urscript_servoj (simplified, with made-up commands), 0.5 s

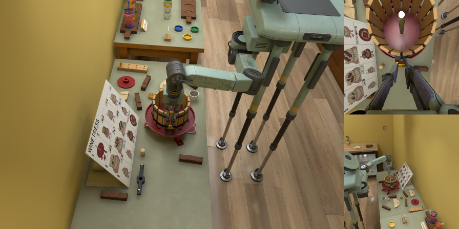R joints -91 106 77 76 71 106 100, 584 424 246, 0 -9 -100, -100 1 0, 17. Torso joints 617. Base. Camera 623 1274 1180, -3 -67 -74, -100 -2 6
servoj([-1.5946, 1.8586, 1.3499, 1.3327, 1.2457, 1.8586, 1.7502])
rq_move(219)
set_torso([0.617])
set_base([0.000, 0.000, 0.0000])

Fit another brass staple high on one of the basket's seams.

servoj([-1.5979, 1.8572, 1.3538, 1.3443, 1.2498, 1.8534, 1.7359])
rq_move(255)
